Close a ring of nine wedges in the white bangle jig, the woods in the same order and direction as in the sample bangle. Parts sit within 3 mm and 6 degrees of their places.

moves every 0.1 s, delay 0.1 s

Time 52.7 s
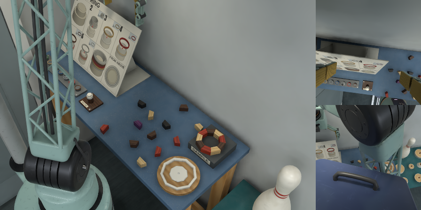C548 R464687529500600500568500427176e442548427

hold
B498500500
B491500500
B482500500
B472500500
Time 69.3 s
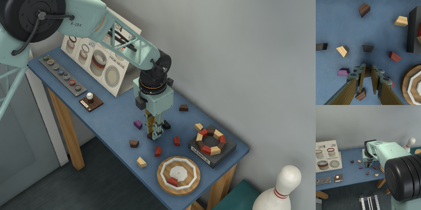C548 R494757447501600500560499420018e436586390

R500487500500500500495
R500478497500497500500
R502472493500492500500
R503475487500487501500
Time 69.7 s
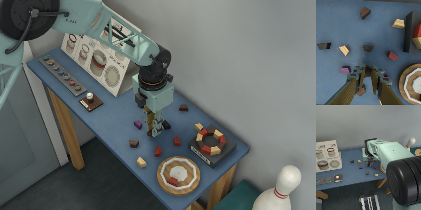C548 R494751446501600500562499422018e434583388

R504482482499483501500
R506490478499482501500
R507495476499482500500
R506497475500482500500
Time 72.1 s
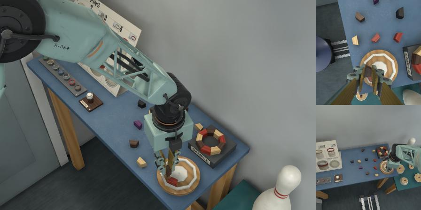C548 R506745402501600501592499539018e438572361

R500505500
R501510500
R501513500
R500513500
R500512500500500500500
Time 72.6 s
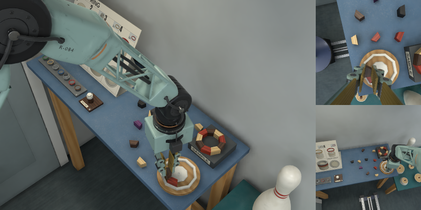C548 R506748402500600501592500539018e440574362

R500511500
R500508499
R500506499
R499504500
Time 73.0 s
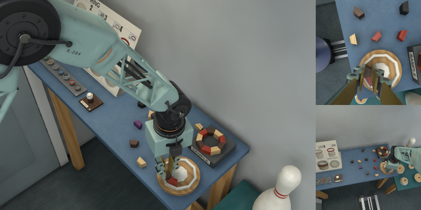C548 R506752402500600501592500539018e443576364

R499502500500500500516
hold
hold
hold
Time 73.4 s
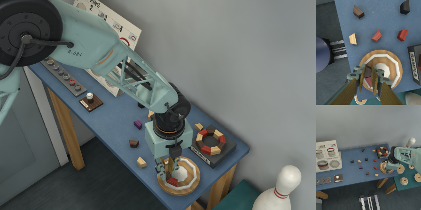C548 R506753402500600501592500539022e443576364

hold
hold
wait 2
R500492500
R500485501
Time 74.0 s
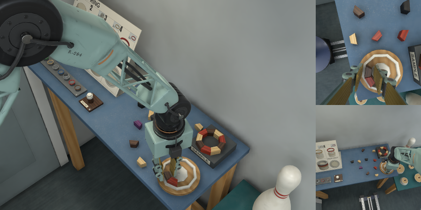C548 R506753402500600501592500539034e443576364

R499485509500502500500
R497492520500505500500
R494498533500508500500
R492500541500509500500
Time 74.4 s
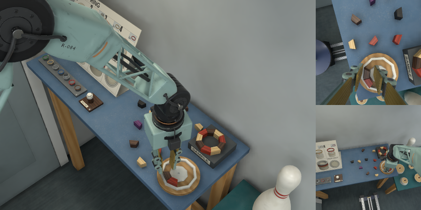C548 R505748408500600501594499534034e440574364

R491501547500509500500
R491501550500509500500
R491500551501509500500
R491500552501509500500
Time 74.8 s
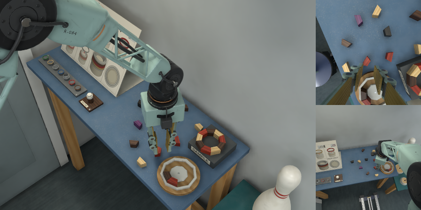C548 R501748427501600499598500521034e438578375

R491500551501509500500
R490500550501509500500
R490501549502509500500
R491499549502509500500
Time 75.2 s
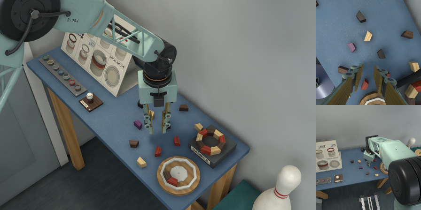C548 R497748448501600498600500508034e435583387

R491500547502509500500
R492500543502509500500
R493501533502508500500
R495502524502507500500
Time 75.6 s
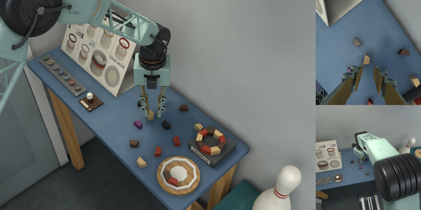C548 R493748467500600499600500495034e433589398

R497503514502505500500
R498503508501503500500
hold
hold
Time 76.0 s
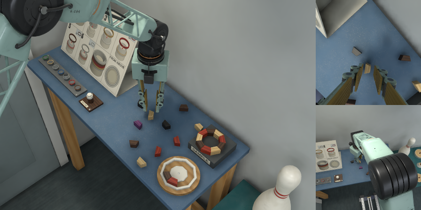C548 R491749472500600499599499488034e432592402

hold
R500500500501500500500
hold
hold
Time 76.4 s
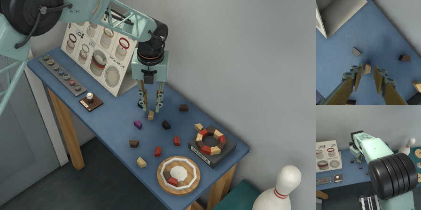C548 R491749472501600500599499488034e432591401

R500507500
R500513500
R500517500
R500514500
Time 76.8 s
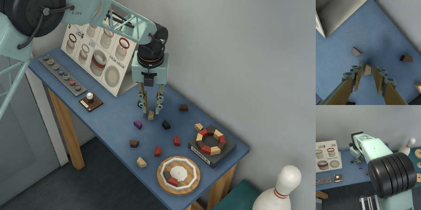C548 R491753472500600500599500488034e433593402

R500510500
R499507500
R499504500
R500503500
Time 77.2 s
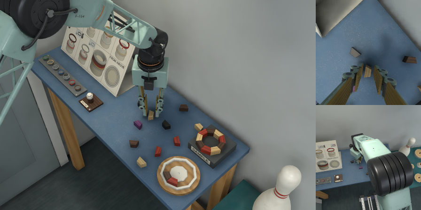C548 R491756472500600500599500488034e434595404

hold
hold
R500500500500500500481
hold
hold
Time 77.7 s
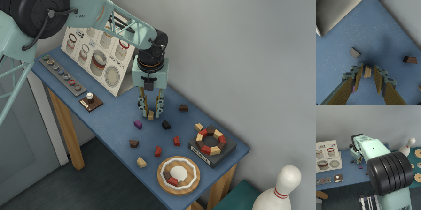C548 R491757472500600500599500488034e434595404

hold
hold
hold
R499495500
R499488500500500500495
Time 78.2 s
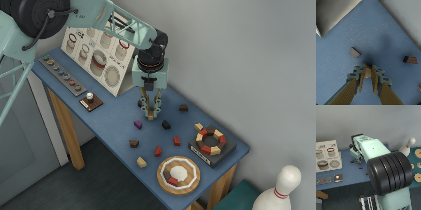C548 R491757472500600500599500488018e434595404

R500479495500501500500
R503474485500502500500
R506474472500503500500
R509480461500503500500
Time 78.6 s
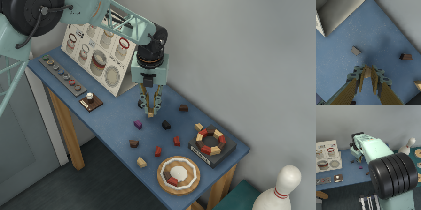C548 R492750470501600500599499487018e432590400

R512488453499503501500
R513494448499504501500
R514497446498504501500
R514499445498504500500
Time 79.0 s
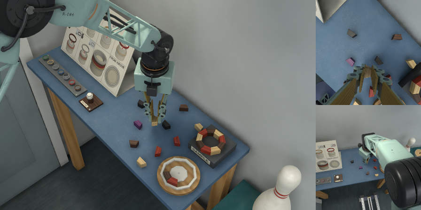C548 R496744452501600502598499482018e433582387

R514500445498503500500
R513500446498503500500
R512500450498504500500
R511500454498504500500
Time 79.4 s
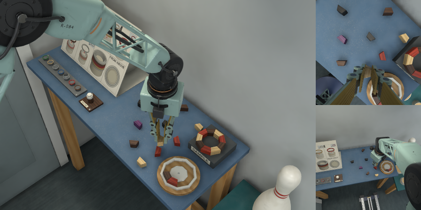C548 R502744429501600502597500477018e436577375

R510502461498503500500
R507502471498503500500
R505503482498503500500
R502503489
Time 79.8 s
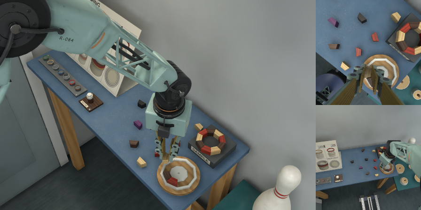C548 R506744413500600502596500472018e438574366

R500503494
hold
hold
hold
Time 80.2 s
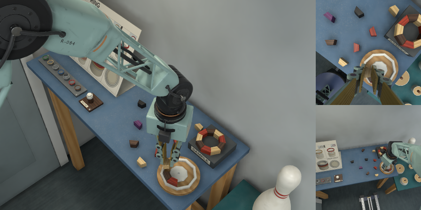C548 R506745410500600500596500471018e439574365

hold
R501505500
R501509500
R500513500501500500500
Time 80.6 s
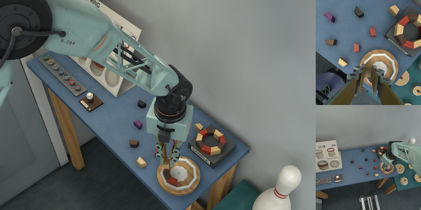C548 R506745410500600500596499471018e439575366

R499512499
R500511499
R500511500
R499509500
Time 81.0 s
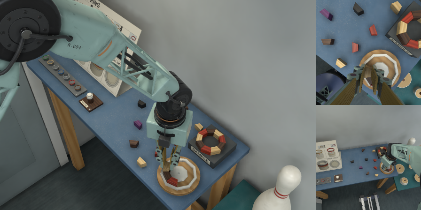C548 R506751409500600501596500471018e442577367

R499506500
R499503500
R499503500500500500516
hold
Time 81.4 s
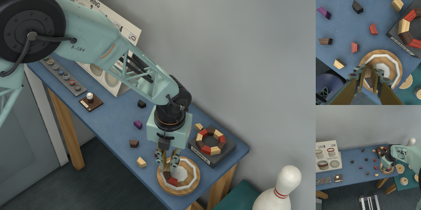C548 R506753409501600501596500471018e443578368

hold
hold
hold
hold
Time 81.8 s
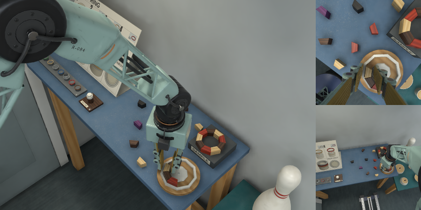C548 R506754409501600500596500471034e443578368

hold
hold
R500492501
R500485501
R500484500
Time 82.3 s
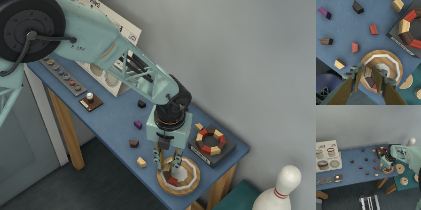C548 R506752410500600501596500471034e443578368

R500491502
R494497518500498500500
R487499536499495500500
R484502544499493500500
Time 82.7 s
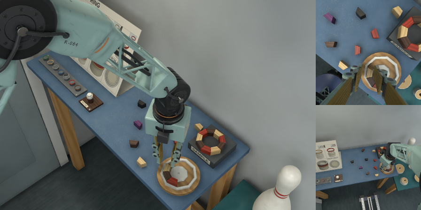C548 R504748414501600501596500472034e440576367

R486504540499493500500
R490505527500495500500
R494504517501497500500
hold
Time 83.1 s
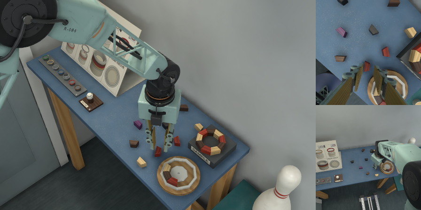C548 R499750428501600498598499481034e437579377

R500500502
hold
hold
R500506499
